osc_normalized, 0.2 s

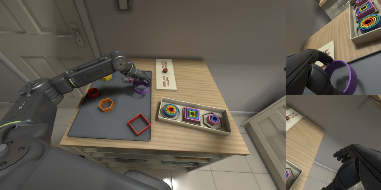R 466 -293 321, 0 0 -100, 100 0 0, 81, tips 13 -10 103, 18 89 104, 3 90 105, -11 90 102, -24 88 86. L 536 169 71, 0 0 -100, -60 80 0, 69, tips 12 1 105, 20 -80 105, 5 -80 105, -8 -33 50, -18 -33 45. Base. Head 18 51. Camera 126 24 529, 60 20 -77, 32 -95 0

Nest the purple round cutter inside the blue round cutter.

[0.000, 0.000, 0.000, 0.000, 0.000, 0.000, -1.00, 0.000, 0.000, 0.000, 0.000, 0.000, 0.000, 0.000, 0.000, 0.000, 0.000, 0.000, 0.000, 0.000, 0.000, 0.000, -0.105, -0.258, 0.055, 0.000, -0.003, 0.041, -0.33, 0.000, 0.000, 0.000, 0.000, 0.000, 0.000, 0.000, 0.000, 0.000, 0.000, 0.000, 0.000, 0.000, 0.000, 0.000, 0.000, 0.000, 0.000, 0.000, 0.000]
